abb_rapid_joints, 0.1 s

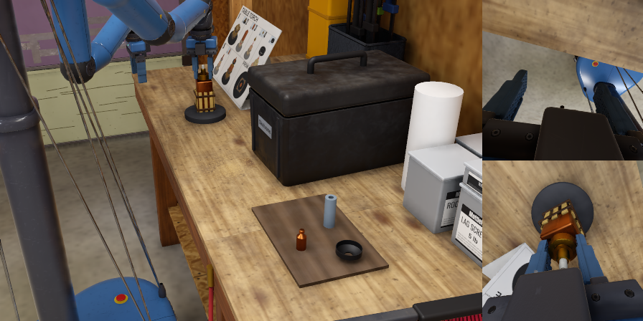R joints -51 46 49 0 -95 167, 460 256 148, 0 0 -100, -90 43 0, 37. L joints 46 -9 124 0 -114 -46, 281 422 122, 1 1 -100, 0 -100 -1, 94. Torso joints 803. Base. Camera -49 -1381 728, 32 82 -47, 93 -37 -1
T_ROB_R: MoveAbsJ [-51.2,46.2,48.5,-0.2,-94.9,166.7], vmax, fine, tool0;
T_ROB_R: g_MoveTo 36.9;
T_ROB_L: MoveAbsJ [45.9,-8.8,124.2,0.0,-114.2,-46.0], vmax, fine, tool0;
T_ROB_L: g_MoveTo 94.0;
Set_torso [802.6];
Set_base [0.0,0.0,0.0];

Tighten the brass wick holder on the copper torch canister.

T_ROB_R: MoveAbsJ [-51.1,45.8,49.2,0.1,-94.8,166.6], vmax, fine, tool0;
T_ROB_R: g_MoveTo 48.9;
Set_base [0.0,-0.1,0.0];
